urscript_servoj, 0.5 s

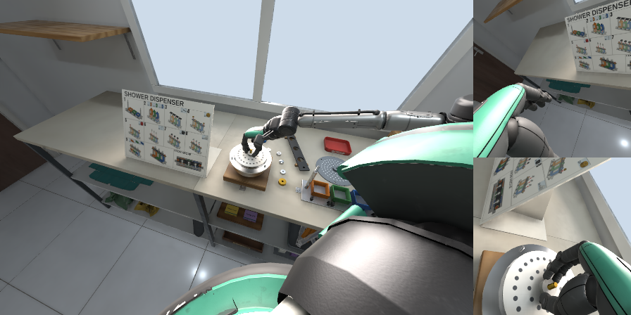R joints 76 90 -95 121 58 -38 34, 429 -334 116, 3 1 -100, 98 19 3, 18, tips 15 31 124, 24 63 125, 7 65 125, -10 41 57, -22 42 51. L joints 89 66 -52 132 79 -100 60, 381 196 391, 0 0 -100, -100 0 0, 96, tips 15 12 123, 21 -106 124, 4 -106 125, -13 -107 122, -28 -104 102. Torso joints 357. Base. Head -32 45. Camera 82 -43 556, 58 -37 -72, -53 -85 2
servoj([1.3343, 1.5767, -1.6596, 2.1113, 1.0127, -0.6552, 0.5950]) # right
rq_move(208) # right
set_thumb([0.015, 0.031, 0.124]) # right
set_index([0.024, 0.063, 0.125]) # right
set_middle([0.007, 0.065, 0.125]) # right
set_ring([-0.010, 0.041, 0.057]) # right
set_little([-0.022, 0.042, 0.051]) # right
servoj([1.5476, 1.1501, -0.9104, 2.3122, 1.3761, -1.7531, 1.0531]) # left
rq_move(0) # left
set_thumb([0.015, 0.012, 0.123]) # left
set_index([0.021, -0.106, 0.124]) # left
set_middle([0.004, -0.106, 0.125]) # left
set_ring([-0.013, -0.107, 0.122]) # left
set_little([-0.028, -0.104, 0.102]) # left
set_torso([0.357])
set_base([0.000, 0.000, 0.0000])
set_head([-0.5565, 0.7848])

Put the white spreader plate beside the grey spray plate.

servoj([1.3968, 1.7046, -1.5829, 2.1668, 1.1445, -0.7595, 0.5389]) # right
rq_move(248) # right
set_thumb([0.016, 0.044, 0.120]) # right
set_index([0.023, 0.056, 0.123]) # right
set_middle([0.006, 0.058, 0.122]) # right
set_ring([-0.010, 0.042, 0.056]) # right
set_little([-0.021, 0.041, 0.052]) # right
servoj([1.5535, 1.1492, -0.9115, 2.3138, 1.3792, -1.7557, 1.0559]) # left
